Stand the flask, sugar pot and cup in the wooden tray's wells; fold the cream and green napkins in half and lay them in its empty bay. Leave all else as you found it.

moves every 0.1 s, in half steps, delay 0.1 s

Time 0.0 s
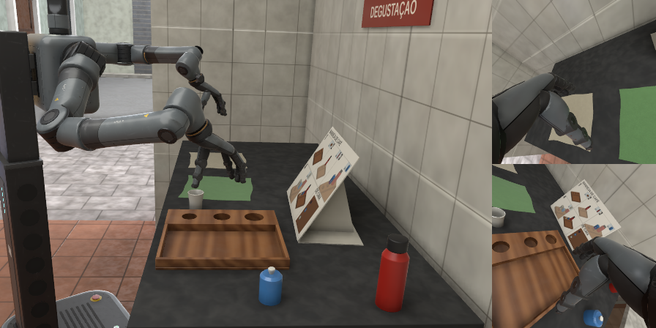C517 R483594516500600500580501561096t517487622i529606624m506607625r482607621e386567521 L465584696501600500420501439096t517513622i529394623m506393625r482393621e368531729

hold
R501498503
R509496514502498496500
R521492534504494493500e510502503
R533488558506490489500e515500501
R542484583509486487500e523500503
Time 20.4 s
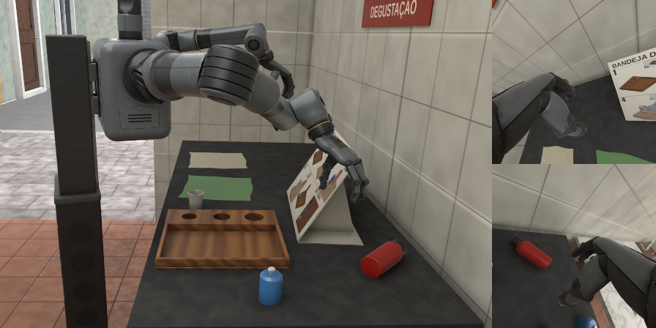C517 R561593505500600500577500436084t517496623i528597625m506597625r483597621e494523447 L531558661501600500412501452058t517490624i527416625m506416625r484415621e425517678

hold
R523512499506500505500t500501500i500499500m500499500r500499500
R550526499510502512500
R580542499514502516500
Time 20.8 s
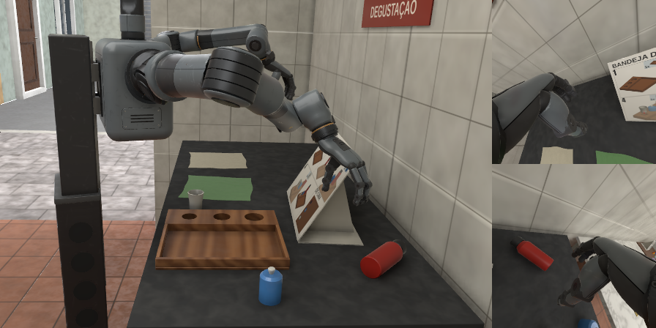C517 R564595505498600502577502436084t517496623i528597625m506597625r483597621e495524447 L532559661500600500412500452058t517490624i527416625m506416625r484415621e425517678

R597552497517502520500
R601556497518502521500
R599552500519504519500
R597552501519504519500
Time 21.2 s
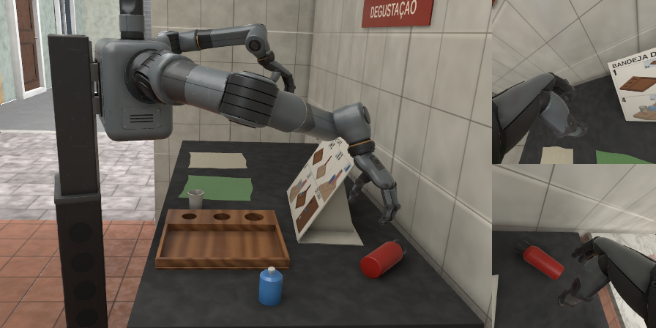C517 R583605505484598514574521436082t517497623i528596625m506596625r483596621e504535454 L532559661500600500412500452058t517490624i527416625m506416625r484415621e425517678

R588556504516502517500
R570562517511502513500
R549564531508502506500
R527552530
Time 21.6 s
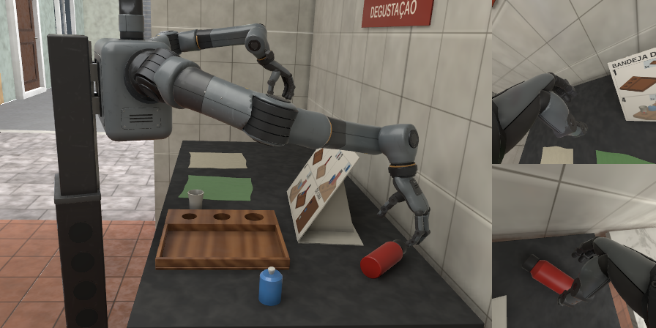C517 R601617506471592526568539438082t517497623i528596625m506596625r483596621e515547472 L531558661500600500412500452058t517490624i527416625m506416625r484415621e425517678

R513534523
R504520514
R501510507
R501506503
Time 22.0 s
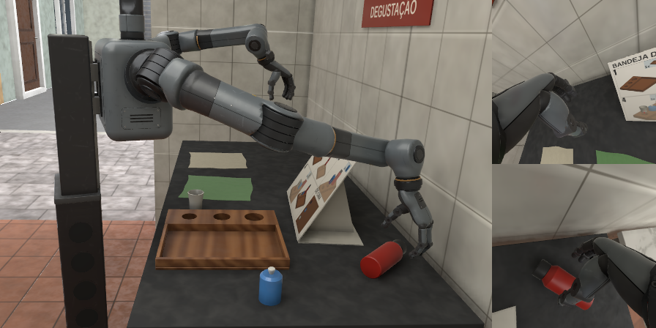C517 R605626512470591528568541439082t517497623i528596625m506596625r483596621e518552482 L531558661500600500412500452058t517490624i527416625m506416625r484415621e425517678

hold
R500500500
hold
hold
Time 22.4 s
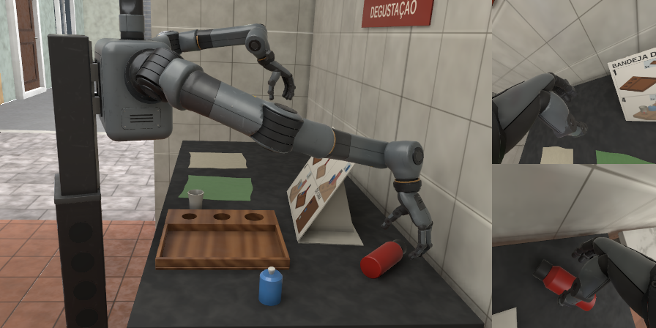C517 R605627512470591528568540438082t517497623i528596625m506596625r483596621e518552483 L532559661500600500412500452058t517490624i527416625m506416625r484415621e425517678

hold
R492518503e499500497
R481538506
R478544507
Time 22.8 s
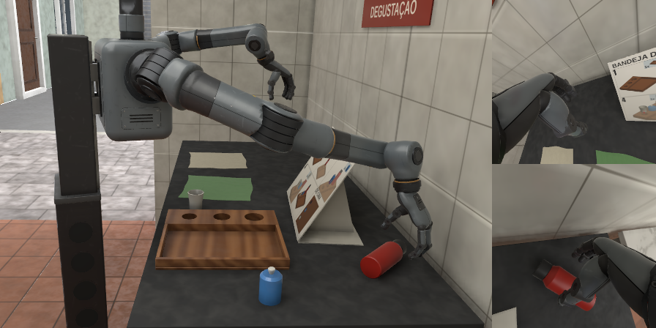C517 R604629512470591528568540438082t517497623i528596625m506596625r483596621e517553482 L532558661500600500412500452058t517490624i527416625m506416625r484415621e425517678

R482544509t500503500i500498500m500497500r500497500
R485540510t500504501i500499500m500499500
R486534509t500510501i500496500m500497500
R493518505t500502500i500501500m500499500r500499500
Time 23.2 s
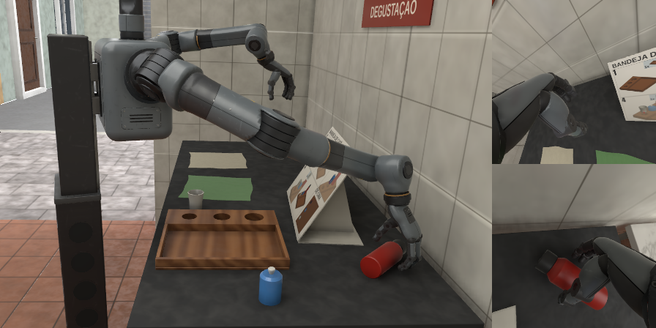C517 R601637514470591528568541438079t517499624i528594625m506594625r483594621e516556482 L531558661500600500412500452058t517490624i527416625m506416625r484415621e425517678

Rt500505500i500498500m500498500
Rt500496499i500499500
Rt500501500m500497500r500497500
R500500500t500506500i499494500m500492500r501492500
Rt500512500i499489500m500488500r501488500
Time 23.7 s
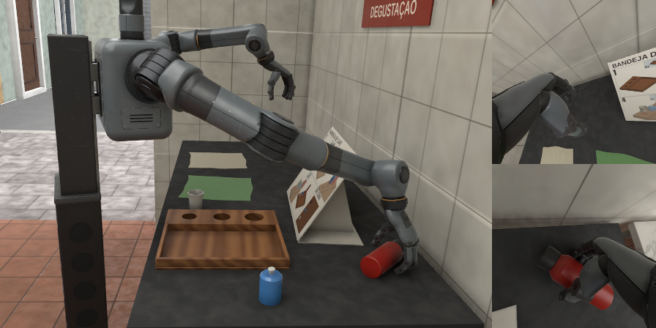C517 R600640515470591528568540438073t517503624i528592625m506592625r483593621e516557483 L531558661500600500412500452058t517490624i527416625m506416625r484415621e425517678

Ri499489500m500488500r501488500
Rt500510500i499490500m500488500r501488500
Rt500497500i499493500m500501500r500496500
Rt500508499i500497499m500499499r500499500
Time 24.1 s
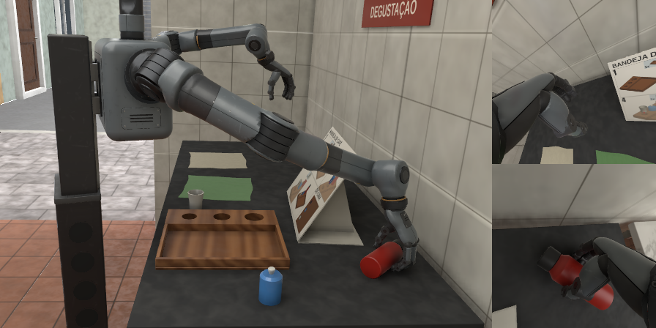C517 R600640515470591528568540438054t517511624i527582625m506581625r484581621e516557483 L532558661500600500412500452058t517490624i527416625m506416625r484415621e425517678

Rt501521497i500494499m500497499r500498499
Rt501530495i499490499m500493499
Rt501526496i499488499m500493499
Rt501527495i499484498m500489498
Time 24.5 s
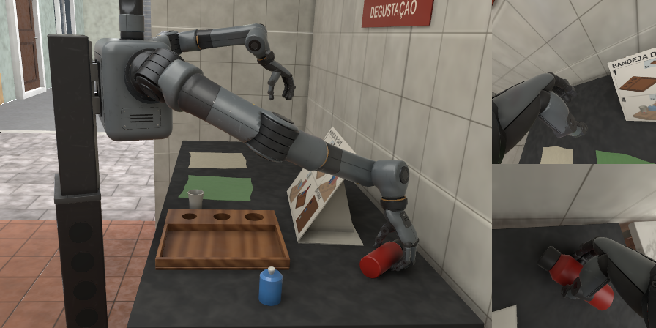C517 R600640515470591528568540438052t517513624i527581625m506582625r484581621e516557483 L531558661500600500412500452058t517490624i527416625m506416625r484415621e425517678

hold
Rt502527495
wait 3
R498498499
hold
hold
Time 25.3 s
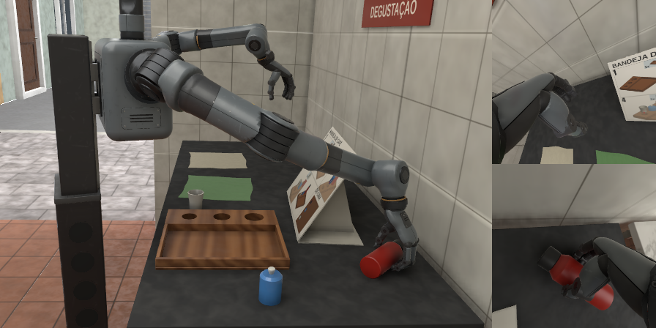C517 R600640515470591528568540438052t517513624i527581625m506581625r484581621e516557483 L532558661500600500412500452058t517490624i527416625m506416625r484415621e425517678

R493474492
R484450483
R473436474509496500500
R459436474518490500500
